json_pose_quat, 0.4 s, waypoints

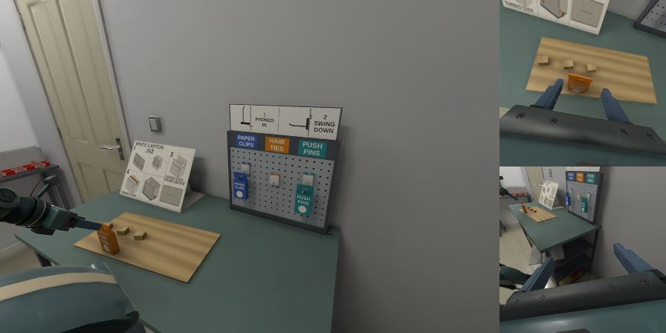R 388 -293 250, 44 85 -28, 89 -38 26, 110. L 183 761 152, 68 19 -71, 28 -96 1, 71. Base. Head 39 21. Camera 101 59 530, 72 59 -36, 64 -77 0
{"right": {"position": [0.388, -0.293, 0.250], "rotation": [0.236, -0.621, -0.506, -0.550], "gripper": 0.110}, "left": {"position": [0.183, 0.761, 0.152], "rotation": [0.049, -0.916, -0.130, -0.377], "gripper": 0.071}, "base": [0.000, 0.000, 0.000], "head": [0.688, 0.364]}

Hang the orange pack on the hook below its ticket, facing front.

{"left": {"position": [0.220, 0.778, 0.080], "rotation": [0.046, -0.917, -0.122, -0.378]}}
